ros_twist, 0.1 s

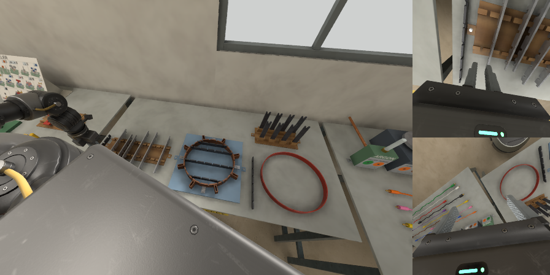R 418 -476 460, 0 0 -100, 0 100 0, 110. L 183 708 87, 0 1 -100, 30 -95 -1, 19. Base. Head 30 53. Camera 114 37 696, 52 30 -80, 50 -87 0

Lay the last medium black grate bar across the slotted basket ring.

right_twist: {linear: {x: 0.000, y: 0.000, z: 0.000}, angular: {x: 0.00, y: 0.00, z: 0.00}}
right_gripper: {position: 0.110}
left_twist: {linear: {x: -0.024, y: 0.139, z: -0.091}, angular: {x: 0.00, y: 0.00, z: 0.00}}
left_gripper: {position: 0.019}
cmd_vel: {linear: {x: 0.000, y: 0.000}, angular: {z: 0.00}}
head: {pan: 0.00, tilt: 0.00}
